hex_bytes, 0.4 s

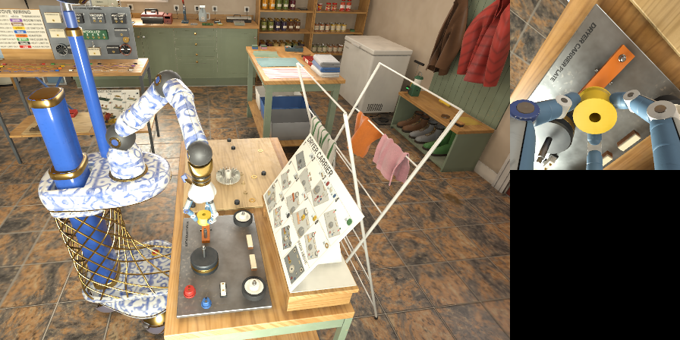R -147 732 800, 0 100 1, 95 0 32, 39, tips 0 -27 145, 23 14 145, -24 13 145. Base. Camera 837, 2 56 83, 100 -4 0

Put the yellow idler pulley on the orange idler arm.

72C7E77F18007FF820D44800800800800800800800800800800800800
